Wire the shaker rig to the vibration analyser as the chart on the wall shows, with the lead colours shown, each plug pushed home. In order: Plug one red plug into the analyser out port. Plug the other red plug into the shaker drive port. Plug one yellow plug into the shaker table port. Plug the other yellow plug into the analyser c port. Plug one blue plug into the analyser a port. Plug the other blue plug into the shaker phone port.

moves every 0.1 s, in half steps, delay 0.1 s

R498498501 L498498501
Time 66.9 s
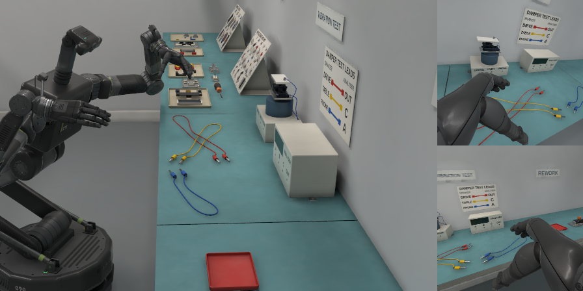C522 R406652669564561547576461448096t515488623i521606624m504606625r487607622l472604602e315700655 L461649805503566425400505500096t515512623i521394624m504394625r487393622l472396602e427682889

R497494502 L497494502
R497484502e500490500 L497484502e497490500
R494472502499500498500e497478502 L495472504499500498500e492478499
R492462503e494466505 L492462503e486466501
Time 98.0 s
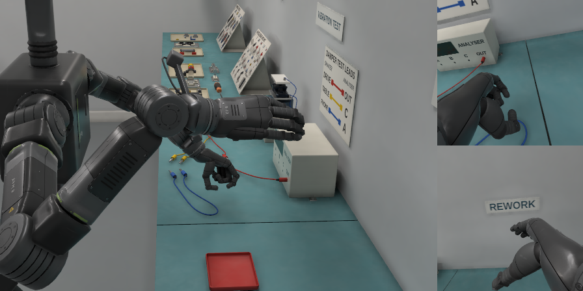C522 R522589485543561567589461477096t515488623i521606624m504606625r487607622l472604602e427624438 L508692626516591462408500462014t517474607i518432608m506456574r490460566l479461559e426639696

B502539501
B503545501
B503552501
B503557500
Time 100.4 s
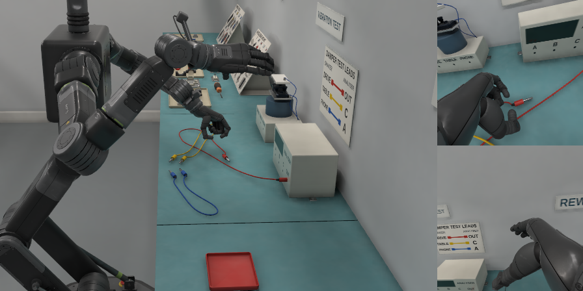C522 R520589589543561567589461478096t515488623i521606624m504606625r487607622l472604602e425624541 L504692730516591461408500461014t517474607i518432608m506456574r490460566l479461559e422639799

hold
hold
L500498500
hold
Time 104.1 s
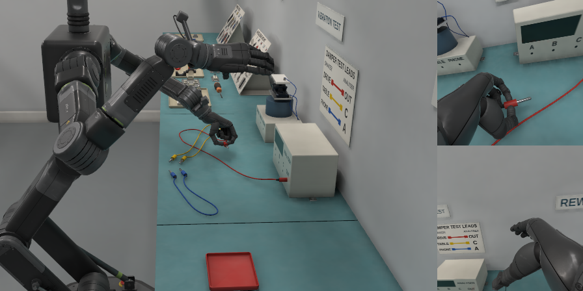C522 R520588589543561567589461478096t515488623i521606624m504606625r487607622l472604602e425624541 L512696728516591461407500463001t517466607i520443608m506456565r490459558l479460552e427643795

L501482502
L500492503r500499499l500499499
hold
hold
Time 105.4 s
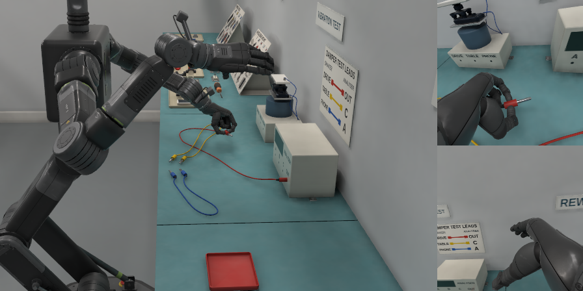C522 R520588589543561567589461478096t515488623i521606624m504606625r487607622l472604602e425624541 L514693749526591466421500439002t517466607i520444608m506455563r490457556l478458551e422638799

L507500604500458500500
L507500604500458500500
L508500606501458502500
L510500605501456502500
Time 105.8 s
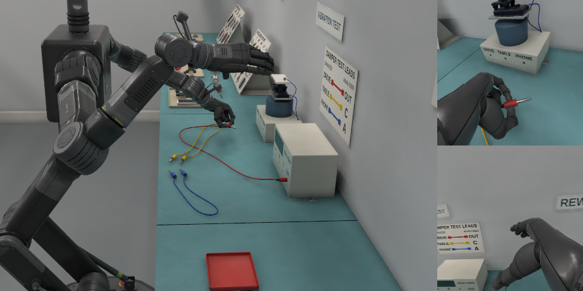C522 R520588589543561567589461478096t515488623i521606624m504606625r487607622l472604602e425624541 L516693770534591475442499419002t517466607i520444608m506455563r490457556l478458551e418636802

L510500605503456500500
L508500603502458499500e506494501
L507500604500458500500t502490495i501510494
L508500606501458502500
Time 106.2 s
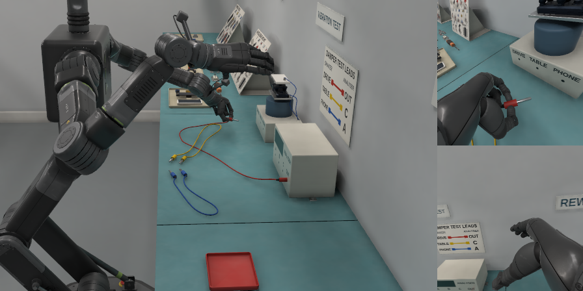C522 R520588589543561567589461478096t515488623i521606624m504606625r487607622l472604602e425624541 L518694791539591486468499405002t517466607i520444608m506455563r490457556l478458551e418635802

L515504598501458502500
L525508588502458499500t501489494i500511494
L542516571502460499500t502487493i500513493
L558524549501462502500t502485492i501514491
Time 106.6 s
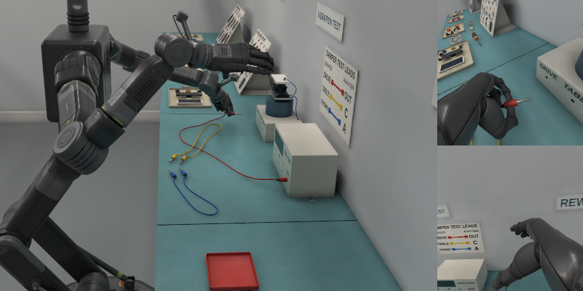C522 R520588589543561567589461478096t515488623i521606624m504606625r487607622l472604602e425624541 L521695811541591498497499400002t517466607i519444608m506455563r490457556l478458551e423636800

L562526527501468502500t503484491i503516490
L553522511501476502500t503482489i502517488
L534514502503486500500t503481488i503518488
L516506498t503481489
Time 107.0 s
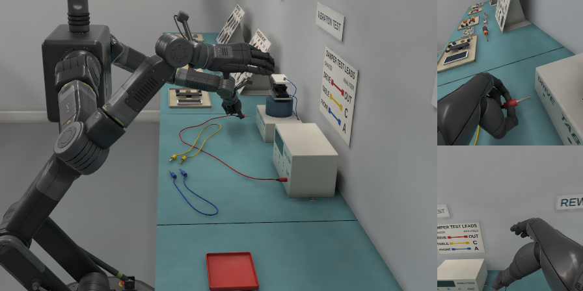C522 R520589589543561567589461478096t515488623i521606624m504606625r487607622l472604602e425624541 L532700817539592506517499401001t517466606i519444608m506455563r490457556l478458551e438642789

Lt502483490i503516490
Lt502488493i503512493m500499499
Lt501491495i501509495
hold
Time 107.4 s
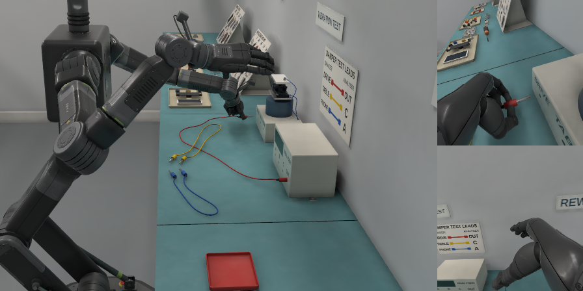C522 R520588589543561567589461478096t515488623i521606624m504606625r487607622l472604602e425624541 L533701817540591508518500402002t518466606i518444608m506455563r490457556l478458551e441642787

Li502509495
Lt501491496
L499498498
hold
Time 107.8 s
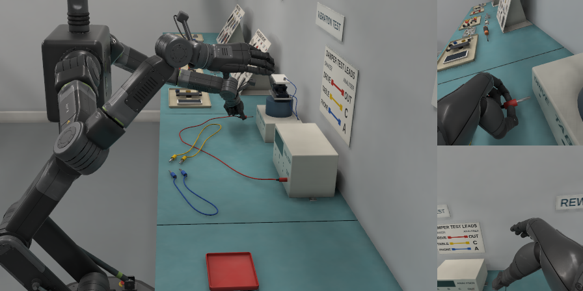C522 R520589589543561567589461478096t515488623i521606624m504606625r487607622l472604602e425624541 L534701817540591508518500402002t517466607i519444608m506454562r490457556l478458551e441642787

hold
hold
L508498501499504498500
L517496503499506498500
L520496503499506498500e516490495
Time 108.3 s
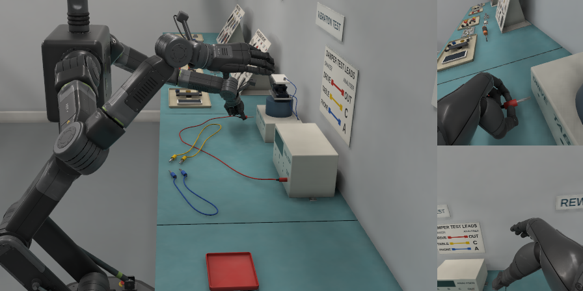C522 R520589589543561567589461478096t515488623i521606624m504606625r487607622l472604602e425624541 L535701816540591507516500401002t517466607i519444608m506454562r490457556l478458551e441642787

L521496502
L520496503502502499500
L516498501
L508498501
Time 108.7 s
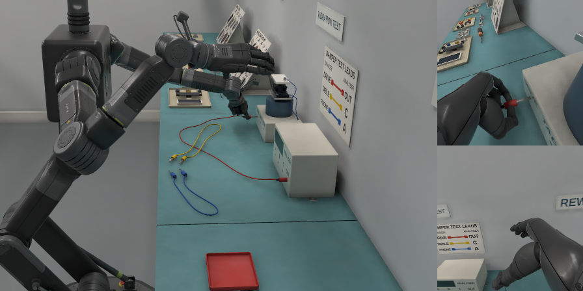C522 R520589589543561567589461478096t515488623i521606624m504606625r487607622l472604602e425624541 L539700817541591506514500401002t517466607i519444608m506454562r490457556l478458551e445641785

hold
hold
hold
L502498499
L505496496
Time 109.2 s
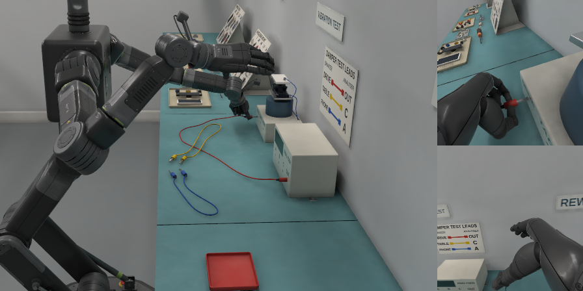C522 R520589589543561567589461478096t515488623i521606624m504606625r487607622l472604602e425624541 L540700817541591506514500401002t517466607i519444608m506454562r490457556l478458551e446641784

L508496497
L509496499
L513496498
L515496497t501490494i502510494
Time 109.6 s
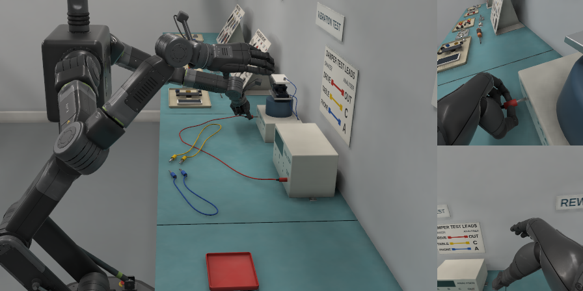C522 R520589589543561567589461478096t515488623i521606624m504606625r487607622l472604602e425624541 L541700817541591506514500401002t517466607i519444608m506454562r490457556l478458551e447641783

L518496497t501488493i502512493
L519496496t502487493i503514492
L521496495t502485492i501516490
L518496494t503484491i502517489
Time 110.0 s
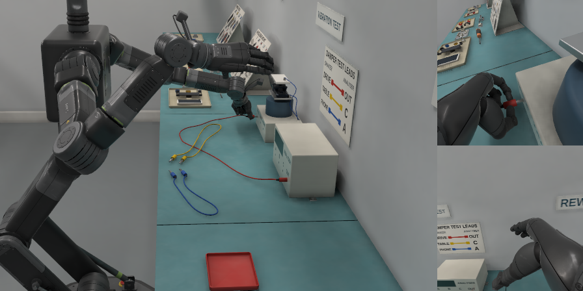C522 R520588590543561567589461478096t515488623i521606624m504606625r487607622l472604602e425624541 L543700817541591506515500401002t516466606i521443609m506454562r490457556l478458551e450640780

L516496495t504482490i504519487
L515496494
L516496495
L519496496
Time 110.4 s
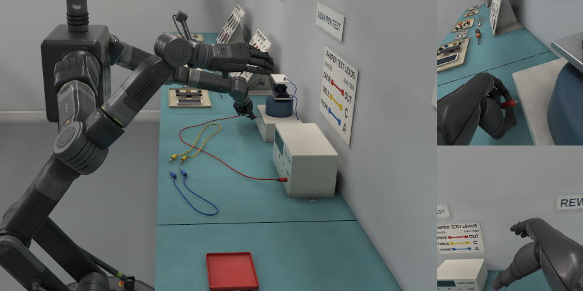C522 R519588589543561567589461478096t515488623i521606624m504606625r487607622l472604602e425624541 L544700817540591506515500401002t514465606i519443608m506454562r490457556l478458551e452640779

L522496496
L524496495
L524496495
L521496495
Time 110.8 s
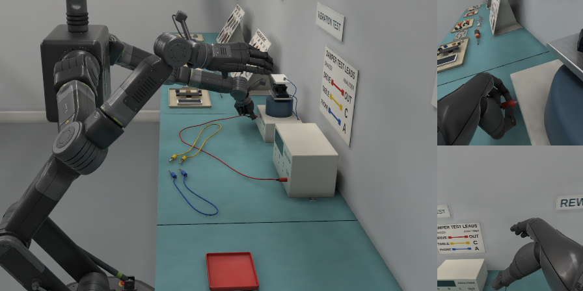C522 R519588589543561567589461478096t515488623i521606624m504606625r487607622l472604602e425624541 L545700817541591506515500401001t514465606i519443608m506454562r490457556l478458551e454639777

L516496495
hold
L506496498
L497498500
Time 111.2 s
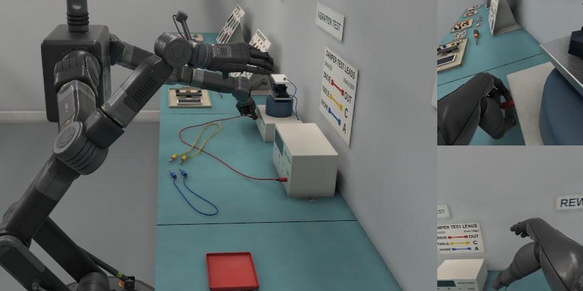C522 R519588589543561567589461478096t515488623i521606624m504606625r487607622l472604602e425624541 L547700817541591506515500401001t514465606i519443608m506454562r490457556l478458551e455639775

hold
hold
hold
L499498498
L497498500t504486493i502515491
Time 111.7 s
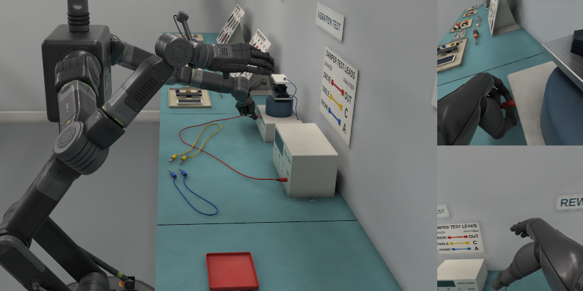C522 R520588589543561567589461478096t515488623i521606624m504606625r487607622l472604602e425624541 L546700817541591506514500401002t515465606i519443608m506454562r490457556l478458551e454639777

Lt502495498i501505497
Lt500501500i499500500
Lt499501500i499499500
Lt499502500i499499500
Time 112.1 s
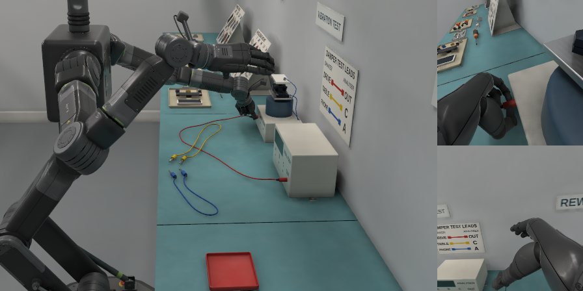C522 R520589589543561567589461478096t515488623i521606624m504606625r487607622l472604602e425624541 L546700817541591506514500401003t516466606i519442609m506454562r490457556l478458551e454639777

Lt500503500i500498499
Lt500506499i499493499m500501502r500501501l500501501
Lt501508500i499489499m500502506r500501502
Lt502505500i499492499m500502507r500502506l501502505
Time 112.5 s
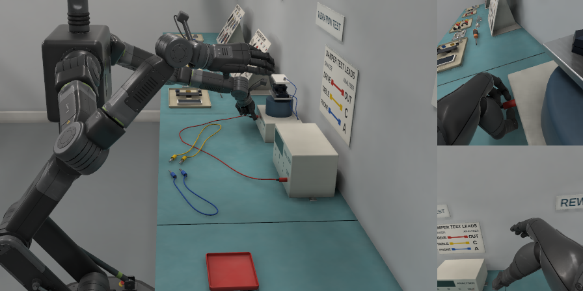C522 R520589589543561567589461478096t515488623i521606624m504606625r487607622l472604602e425624541 L546700817541591506514500401010t515471606i518437608m506455563r490457556l478459551e454639777

Lt502501501i500497500m500501507r500501504l501501504
L497496500i500501500m500500506r500503504l501502504
L487488499r500501505l501502503
L476476500500502500500m500500503l501501503
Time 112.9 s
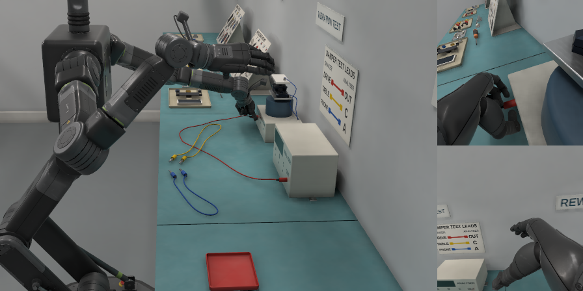C522 R520589589543561567589461478096t515488623i521606624m504606625r487607622l472604602e425624541 L546700817541591506514500401015t517474607i518432608m506457572r490460562l479461556e453639777

L458464501500510500500
L444456499500520500500
L440458496500530500500r500500501l500499501
L441468491498536501500e413474571
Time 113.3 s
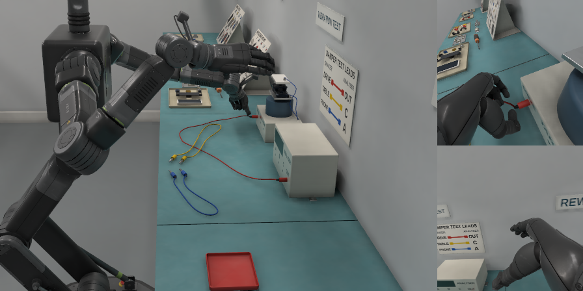C522 R520589589543561567589461478096t515488623i521606624m504606625r487607622l472604602e425624541 L538693817541591503505501400014t517474607i518433608m506457574r490460565l479462559e442639788

L443480477498540501500
L444488461500542500500
L445496446500542500500
L444500437501542502500
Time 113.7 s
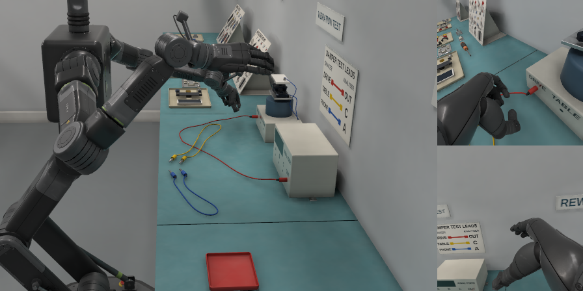C522 R520588589543561567589461478096t515488623i521606624m504606625r487607622l472604602e425624541 L527689811540591492479501402014t517474607i518433608m506457574r490460566l479461559e426635800

L444504434500540503500
L446504436498540501500
L446504436498540501500
L446504436500542500500
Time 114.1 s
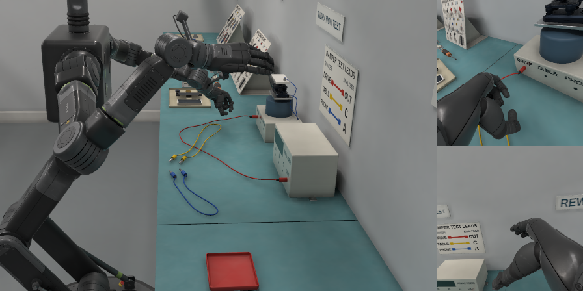C522 R520588589543561567589461478096t515488623i521606624m504606625r487607622l472604602e425624541 L515690797536591482453501412014t517474607i518433608m506457574r490460566l479461559e414629806

L446504436500540500500
L446504436498540501500
L447504435500540503500
L447504435501540502500
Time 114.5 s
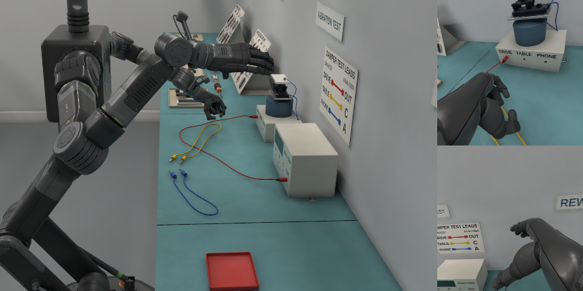C522 R520588589543561567589461478096t515488623i521606624m504606625r487607622l472604602e425624541 L504691784529592473430501428014t517474607i518433608m506457574r490460566l479461559e405623809

L448504436500540500500
L446504436498540501500
L447504435498540501500
L447504435500540500500
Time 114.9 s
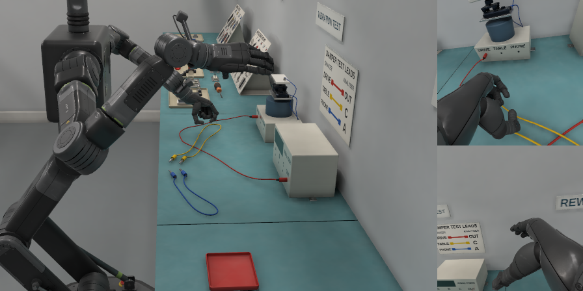C522 R520588589543561567589461478096t515488623i521606624m504606625r487607622l472604602e425624541 L493692770520592467413501450014t517474607i518433608m506457574r490460566l479461559e400617810

L448502436500540500500
L447504435501540502500
L447504435501540502500
L449504433498540501500
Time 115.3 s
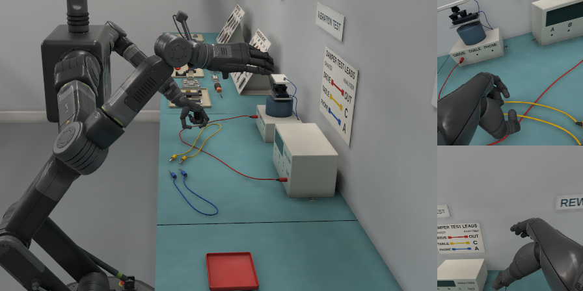C522 R520588589543561567589461478096t515488623i521606624m504606625r487607622l472604602e425624541 L482693757511592463403501476014t517474607i518433608m506457574r490460566l479461559e397613811

L448504432498540501500
L449504433498540501500
L447504435501540502500
L449504433501540502500
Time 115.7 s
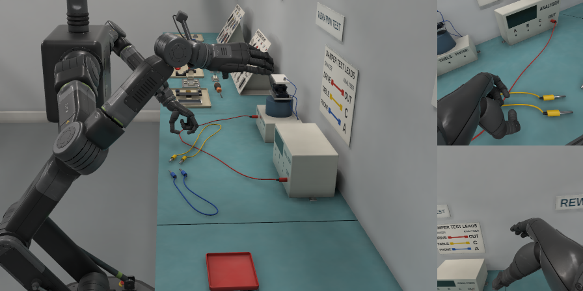C522 R520588589543561567589461478096t515488623i521606624m504606625r487607622l472604602e425624541 L471694744500592462400501503014t517474607i518433608m506457574r490460566l479461559e397613811

L451504437500538500500
L456504443498534501500
L465502456498526501500
L478500469500518500500
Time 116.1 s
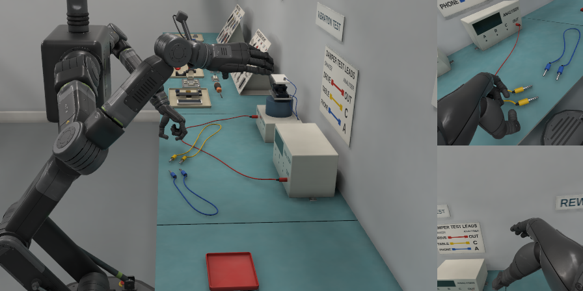C522 R520588589543561567589461478096t515488623i521606624m504606625r487607622l472604602e425624541 L461695731490593463404500528014t517474607i518433608m506457574r490460566l479461559e398616811

L489500485500510500500
hold
hold
hold
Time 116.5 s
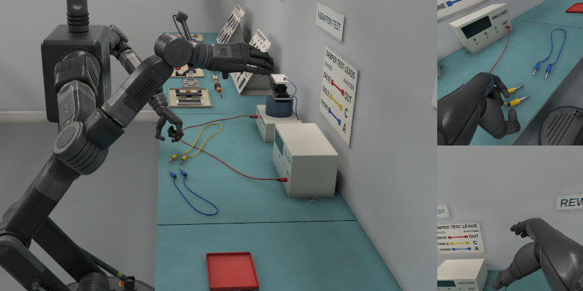C522 R520588589543561567589461478096t515488623i521606624m504606625r487607622l472604602e425624541 L459695729488593464406501534014t517474607i518433608m506457574r490460566l479461559e399617810

hold
hold
L502500503
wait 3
L508510497
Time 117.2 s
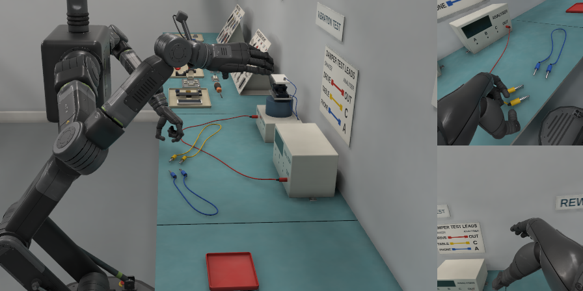C522 R520588589543561567589461478096t515488623i521606624m504606625r487607622l472604602e425624541 L459695729488593464406501534014t517474607i518433608m506457574r490460566l479461559e399617810

L516524491e518526494
L524540485501498502500e531544488
L530548483
L522548486500498500500
